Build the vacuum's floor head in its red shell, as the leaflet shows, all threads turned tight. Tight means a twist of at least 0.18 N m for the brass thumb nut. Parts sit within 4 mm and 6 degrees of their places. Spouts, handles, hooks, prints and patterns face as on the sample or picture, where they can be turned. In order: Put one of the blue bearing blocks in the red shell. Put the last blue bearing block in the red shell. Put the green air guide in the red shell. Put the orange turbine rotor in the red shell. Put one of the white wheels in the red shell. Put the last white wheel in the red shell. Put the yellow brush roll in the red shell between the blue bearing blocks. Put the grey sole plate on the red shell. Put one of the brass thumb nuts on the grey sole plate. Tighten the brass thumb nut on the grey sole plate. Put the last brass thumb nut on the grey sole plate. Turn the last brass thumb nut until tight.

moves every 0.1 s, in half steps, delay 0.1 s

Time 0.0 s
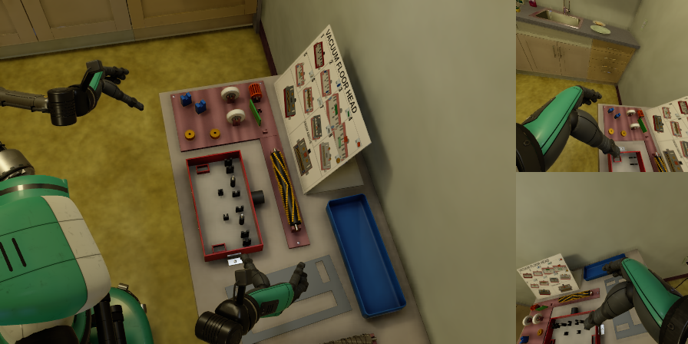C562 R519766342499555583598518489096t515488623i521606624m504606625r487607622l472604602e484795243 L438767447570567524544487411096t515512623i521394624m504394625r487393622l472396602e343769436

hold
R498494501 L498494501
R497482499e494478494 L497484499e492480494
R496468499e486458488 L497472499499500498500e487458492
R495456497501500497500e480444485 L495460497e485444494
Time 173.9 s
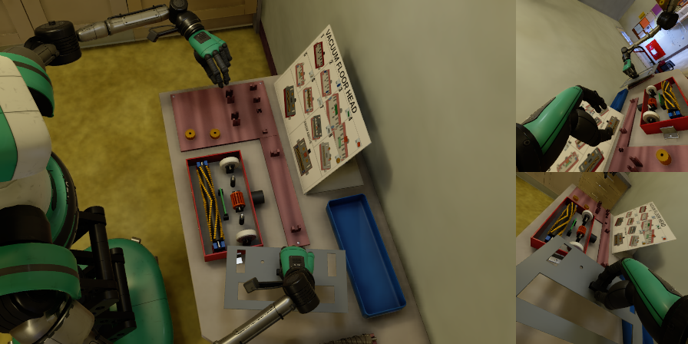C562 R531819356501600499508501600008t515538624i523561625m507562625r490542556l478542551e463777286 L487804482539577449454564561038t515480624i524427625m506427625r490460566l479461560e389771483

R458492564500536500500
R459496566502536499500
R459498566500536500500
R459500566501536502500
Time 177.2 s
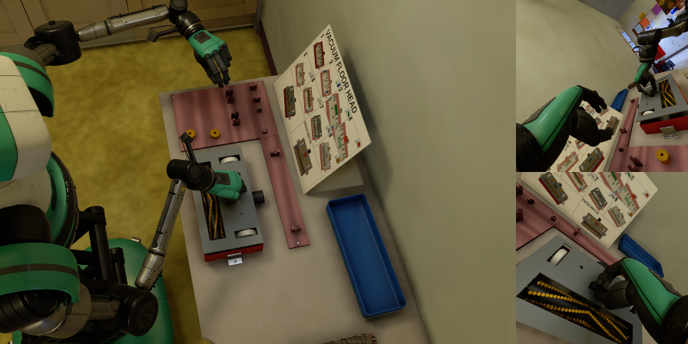C562 R495831412500600501598499520008t515538624i523561625m507562625r490542556l478542551e445798325 L487804482539577449454564561038t515480624i524427625m506427625r490460566l479461560e389771483

R500506500
R500506500
R500504500
hold
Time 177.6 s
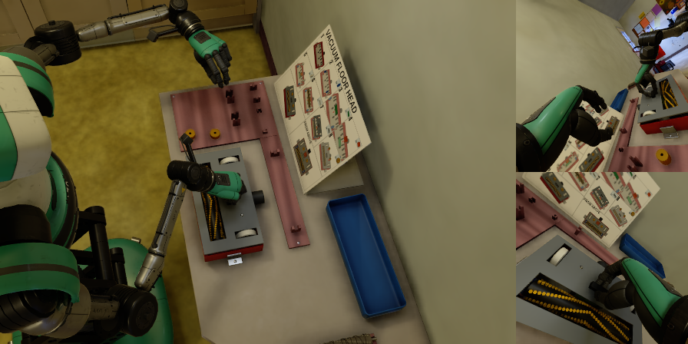C562 R495832412500600501598500521008t515538624i523561625m507562625r490542556l478542551e445798325 L487804482539577449454564561038t515480624i524427625m506427625r490460566l479461560e389771483

hold
hold
R498504501
R497510499
R499512498
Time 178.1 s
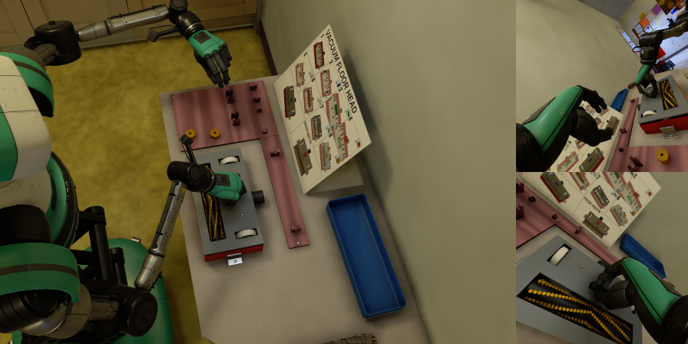C562 R495834412500600501598500521008t515538624i523561625m507562625r490542556l478542551e445798325 L487804482539577449454564561038t515480624i524427625m506427625r490460566l479461560e389771483

R500510500
R500506500
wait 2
Rt501511496i500494498m499495498
Rt500499500i500499500m500499500
Ri500501500m500501500
Rt500499500i499502500m500502500
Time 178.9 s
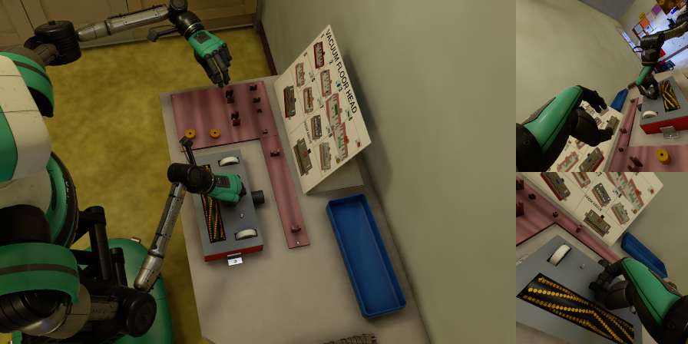C562 R495835412500600501598499521012t515536625i523562626m507563625r490542556l478542551e444798325 L487804482539577449454564561038t515480624i524427625m506427625r490460566l479461560e389771483

Rt500499500i500503500m500503500
Rt500498500i500503500m500503500
Rt500491500i500505500m500505500r500500503l501499503
Rt500489500i500502500m500503500r500499503l500499503
Rt500489500m500500501r500498507l501498506
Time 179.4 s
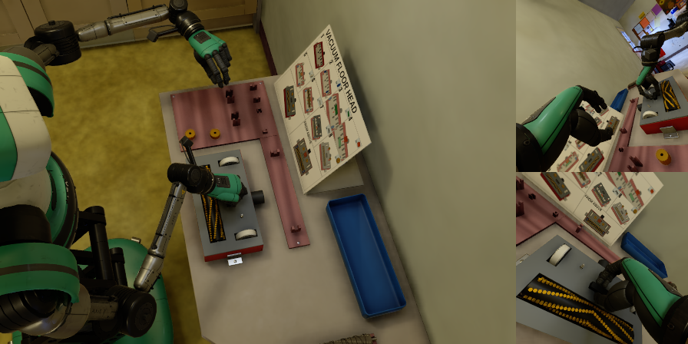C562 R495835412500600501598499521020t515532624i523567625m506567625r490542557l478541552e444798325 L487804482539577449454564561038t515480624i524427625m506427625r490460566l479461560e389771483

Rt500492499m500498500r500500504l500499503
Ri501499500r500499503
Rt500502500r500500502l500500502
Rt500504501
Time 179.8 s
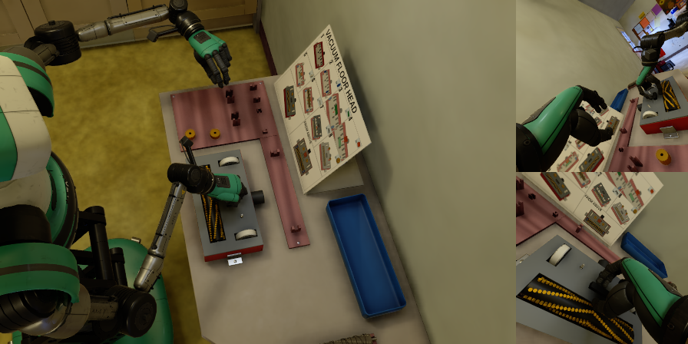C562 R495835412500600501598499521028t515523624i524566626m506566625r490541562l478540556e444798325 L487804482539577449454564561038t515480624i524427625m506427625r490460566l479461560e389771483

Rr500500502
Rr500500502l501500502
R500488500t500502500 L497508490503498501500t500501500i500499500m500499500e487494504
R500464500r500500502 L494524475508494504500
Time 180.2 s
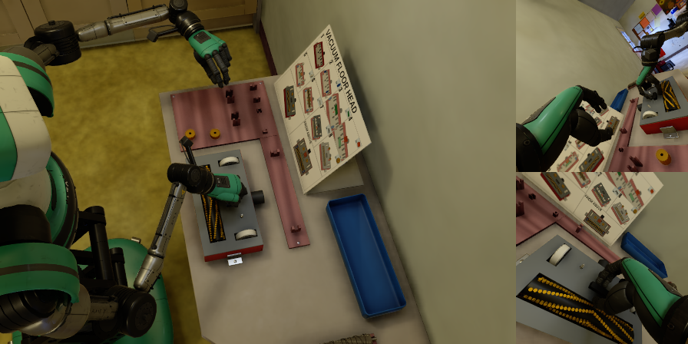C562 R495835412500600501598500521024t515526625i524566626m506566625r490541565l478540558e444798325 L487804482540577450453564561038t515480624i524427625m506427625r490460566l479461560e389771483

R501446497500496500500l500499501e518492496 L493528471514490504500
R503440491500486500500e524490484 L494520477518486505500
R508446479501474497500 L497510484520484504500
R512452467501466497500 L498506486518482505500
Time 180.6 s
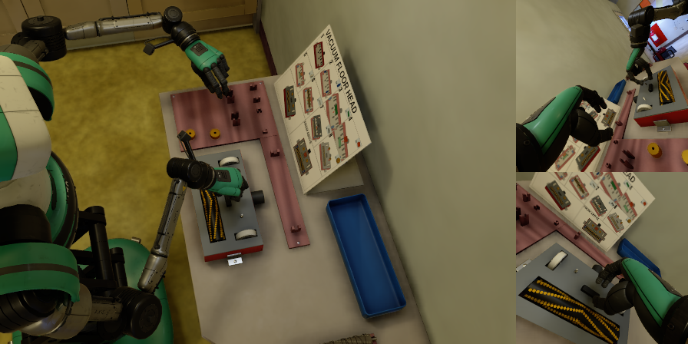C562 R496823410501600501595499531023t515528625i524566626m506566625r490541566l478539560e448796321 L486809477541584464445554564040t515480624i524426625m507426625r490460566l479461560e379768486

R515462455501464497500l501500500 L498508486517482507500
R517468450503464495500 L498508488517480507500
R517476448504464494500 L498508488515480506500
R518480446504466494500 L498508488513478506500
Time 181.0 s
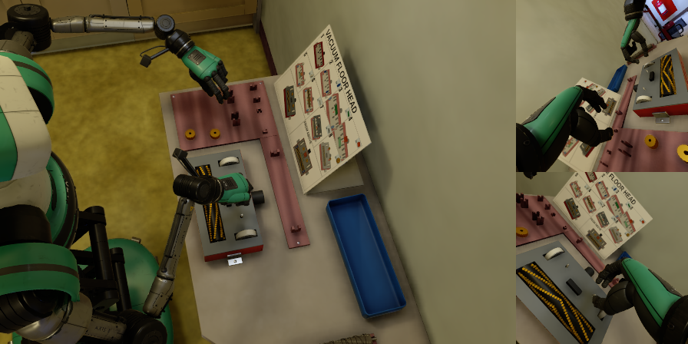C562 R499816401503600503585496552023t515528625i524566626m506566625r490541566l479539560e451795311 L485811475541589479435544562040t515480624i524426625m507426625r490460566l479461560e373763488

R517484444506468494500 L498510488511478507500
R517486444508468491500 L498510488509478508500
R519488441510470491500 L500510487507476508500
R519488441510472491500 L501510489504474507500
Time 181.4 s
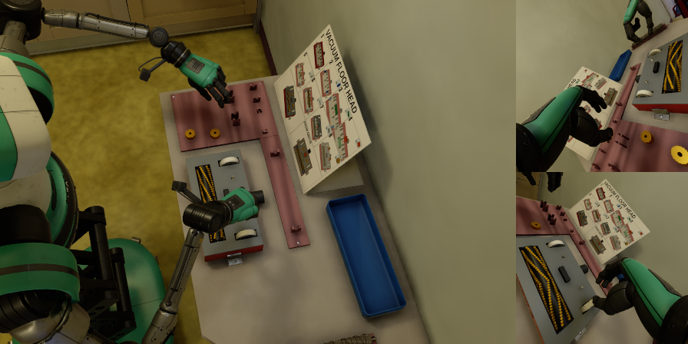C562 R503813389508599509569488571023t515528625i524566626m506566625r490541566l479539560e451791293 L485814473538592492423536553040t515480624i524426625m507426625r490460566l479461560e370755490

R517488442512472492500 L499510490504474507500
R517486444514474491500 L498510492503474510500
R517488444514476491500 L499510492501474510500
R519488443516476491500 L499510492499474509500
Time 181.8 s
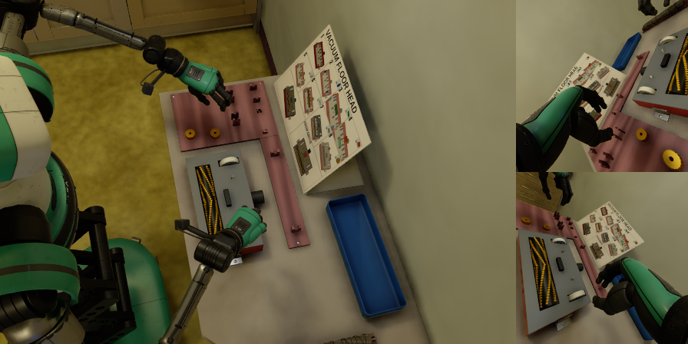C562 R507810377512597520552477582023t515528625i524566626m506566625r490541566l479539560e449784276 L484816472533594502413530539040t515481624i524426625m507426625r490460566l479461560e371748492

R519490441518478490500 L500510494497472509500
R519488441520478489500 L501510497497470509500
R519488441522480491500 L501510497495468510500
R521490441525482492500 L501512496495468510500
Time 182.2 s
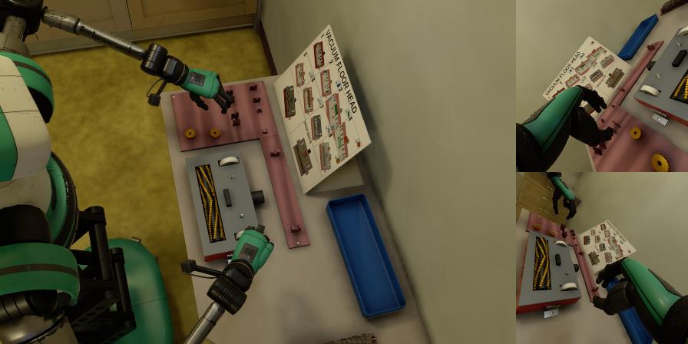C562 R511808365515593535536462585023t515528625i524566626m506566625r490541566l479539560e445773263 L484818470526596506405524519040t515481624i524426625m507426625r490460566l479461560e371751491

R520490439527482491500 L501512496495468510500
R519490441527482491500 L501512497493468511500e511532490
R519488441527484491500 L501510497491468511500
R519488437523488493500 L501512497491468511500
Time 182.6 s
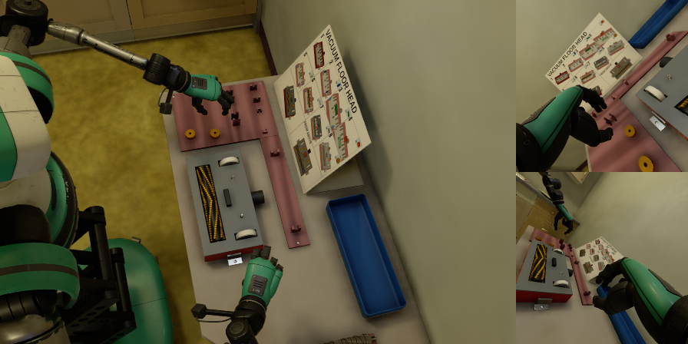C562 R515805353514583554522444580023t515528625i524566626m506566625r490541566l479539560e438773259 L484821469517598506402517495040t515481624i524426625m507426625r490460566l479461560e372758489

R514490447517492494500 L501512497493466511500
R506494475 L501512497493466511500
L499522496493466511500
L499544498494464513500
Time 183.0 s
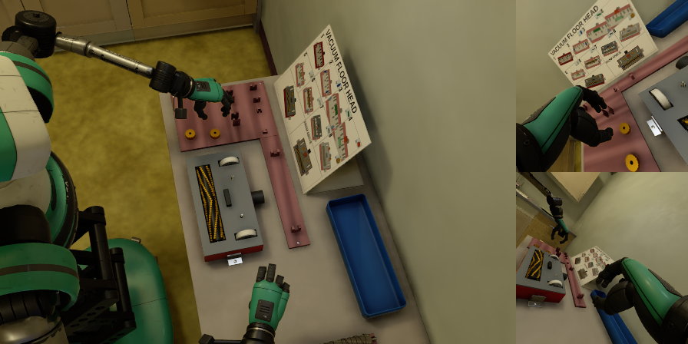C562 R518803344515576563516435575023t515528625i524566626m506566625r490541566l479539560e435777260 L484824469508600503405509470040t515481624i524426625m507426625r490460566l479461560e376766486

L501552497493466511500
L502542499496472508500
R500500500 L500526500497480505500
L500512500499490503500
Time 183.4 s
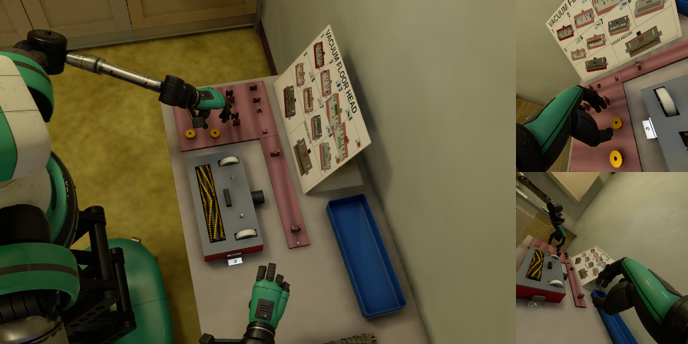C562 R518803345514577563516436575023t515528625i524566626m506566625r490541566l479539560e435777260 L484834468500600500415500447040t515481624i524426625m507426625r490460566l479461560e381777480

hold
hold
L500520500
L503542501
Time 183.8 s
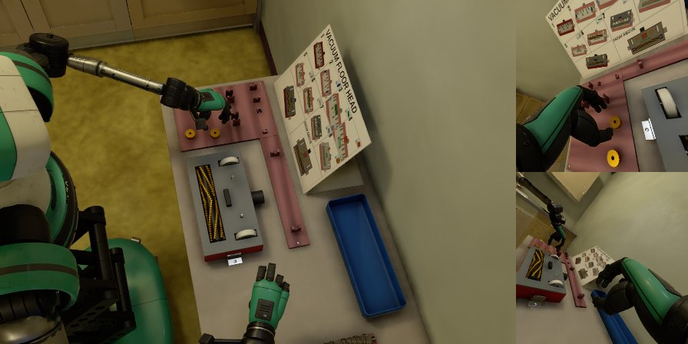C562 R518803345514577563516436575023t515528625i524566626m506566625r490541566l479539560e435777261 L484836468500600500416500446040t515481624i524426625m507426625r490460566l479461560e382778479

L500548500
L500542500
L500534500
L500524500
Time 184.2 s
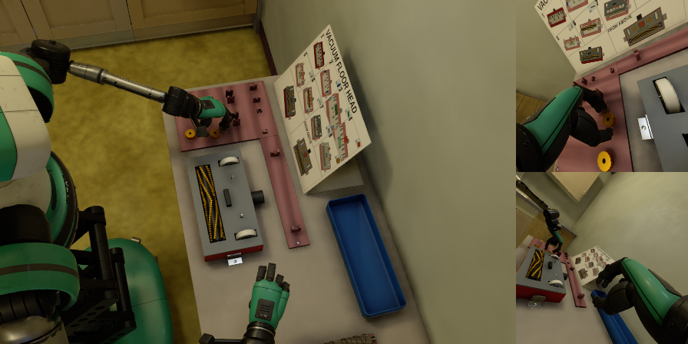C562 R518803345514577563516436575023t515528625i524566626m506566625r490541566l479539560e435777261 L484844468500600500416500446040t515481624i524426625m507426625r490460566l479461560e382781477

L500516500
L500510500
hold
L500502500
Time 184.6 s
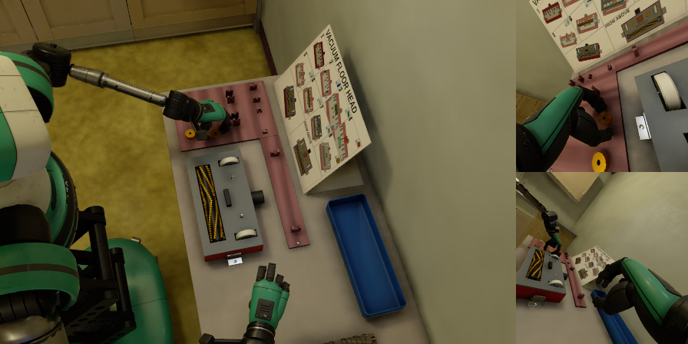C562 R518803345514577563516436575023t515528625i524566626m506566625r490541566l479539560e435777261 L484847468500600500416500446040t515481624i524426625m507426625r490460566l479461560e382782475

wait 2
Lt500497500i500503500m500503500
Lt500495500i500505500m500505500
Li500505500
Lt500495500i500505500m500505500
Lt500495500i500505500m500505500
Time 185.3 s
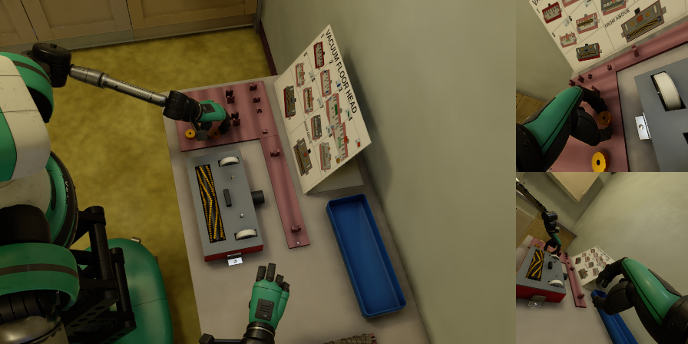C562 R518803345514577563516436575023t515528625i524566626m506566625r490541566l479539560e435777261 L484847468500600500416500446033t515478624i524430625m506430625r490460566l479461560e382782475

Lt500495500i500505500m500505500
Lt500495500i500506500m500505500
Lt500494500i500506500m500505500
Lt500499500i500501500m500502500
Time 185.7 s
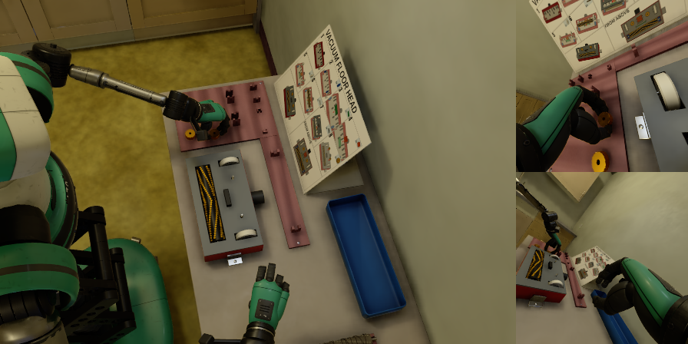C562 R518803345514577563516436575023t515528625i524566626m506566625r490541566l479539560e435777261 L484847468500600500416500446025t515476625i524436626m506435625r490460566l479461560e382782475

Lt501493498i499502499m500501499l500500499
Lt501489497i499504498m500503498r500499498l500500498
Lt501485496i499506498m500505498r500500497l501500497
Lt501487497
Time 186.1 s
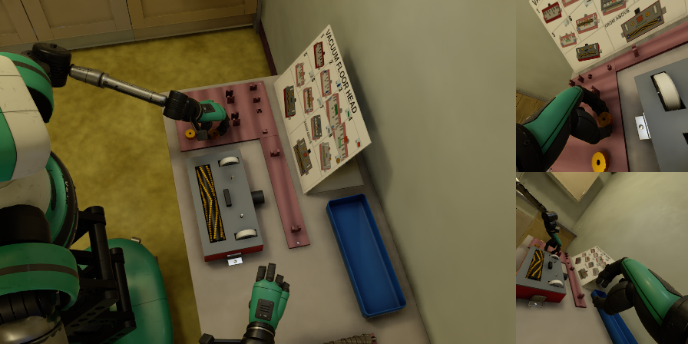C562 R518803345514577563516436575023t515528625i524566626m506566625r490541566l479539560e435777261 L484847468500600500416500446023t515475624i524437626m507436625r490460565l479461559e382782475

Lr500500497l501499497
Li499506498r500500497
Ll500500498
Lr499500497l500500498
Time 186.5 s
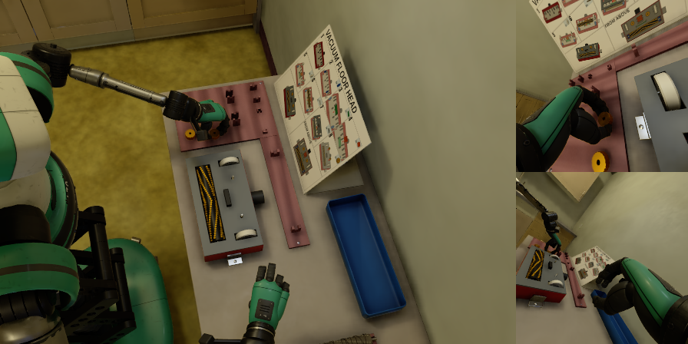C562 R518803345514577563516436575023t515528625i524566626m506566625r490541566l479539560e435777261 L484847468500600500416500446022t515474624i524437625m507436625r491460561l479460555e382782475

hold
Lm499505498r500499497l500499498
L501500502
L501492502
L500482500r499499498l500499498
L500458500
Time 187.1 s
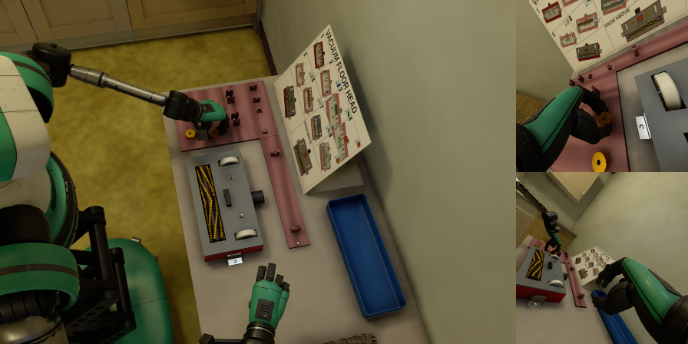C562 R518803345514577563516436575023t515528625i524566626m506566625r490541566l479539560e435777261 L484847468500600500416500446022t515474624i524437625m506437625r491459558l479459553e382782476

L499436498
L500416494501500502500t500488497r500498499e506472523
L503406484
L513420458
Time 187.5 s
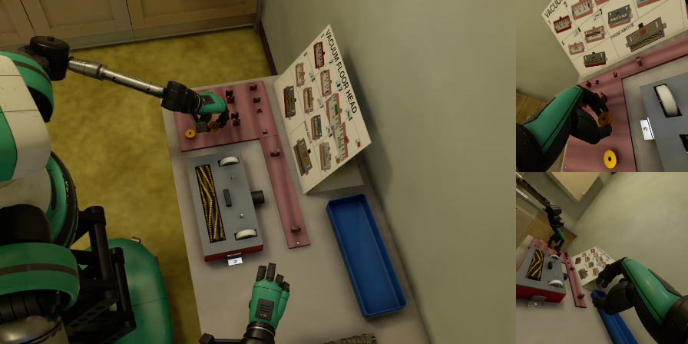C562 R518803345514577563516436575023t515528625i524566626m506566625r490541566l479539560e435777260 L484835468500600500416500446022t515474624i524437625m506437625r490458556l478459551e382778479

L523442429
L528466411499500503500
L531484403
L532494399501500502500
